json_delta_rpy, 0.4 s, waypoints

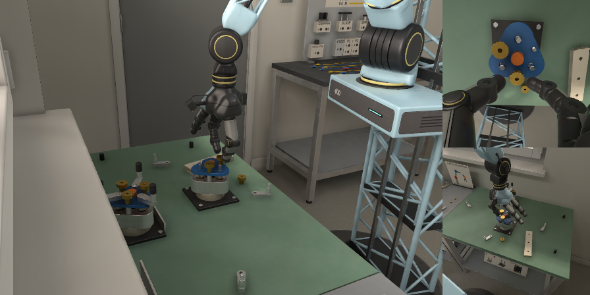R 567 73 137, 0 -2 -100, 21 -98 2, 31, tips 0 -28 176, 30 125 157, 0 26 178, -30 124 157. Base. Camera 791 1020 562, -21 -89 -40, -98 22 2

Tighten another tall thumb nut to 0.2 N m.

{"arm": {"position": {"x": -0.5, "y": -0.2, "z": 4.4}, "rotation": {"roll": -0.1, "pitch": 0.0, "yaw": 25.5}, "grip": 0.14, "thumb": {"thumb_x": 0.0, "thumb_y": 4.9, "thumb_z": 0.0}, "index": {"index_x": 0.0, "index_y": 0.2, "index_z": -0.2}, "middle": {"middle_x": 0.0, "middle_y": -4.0, "middle_z": 0.0}, "ring": {"ring_x": 0.0, "ring_y": 0.5, "ring_z": -0.5}}}
